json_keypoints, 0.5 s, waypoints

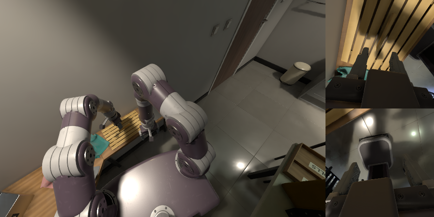R 336 -99 926, 0 0 -100, 0 -100 0, 94. L 514 80 896, 0 0 -100, -89 -46 0, 47. Base. Head -26 54. Camera 9 -32 1672, 52 -25 -81, -44 -90 0
{"right": {"points": [336.3, -98.7, 1046.3, 336.1, -41.8, 926.3, 336.1, -155.8, 926.3]}, "left": {"points": [513.6, 80.3, 1015.8, 484.3, 64.9, 895.7, 543.8, 95.9, 895.9]}, "base": [0.0, 0.0, 0.000], "head": [-0.451, 0.948]}

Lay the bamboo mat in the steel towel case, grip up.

{"right": {"points": [336.4, -98.9, 1046.2, 336.3, -41.9, 926.2, 336.3, -155.9, 926.2]}, "left": {"points": [526.0, 48.3, 979.9, 494.3, 39.9, 859.7, 559.2, 56.5, 860.1]}}
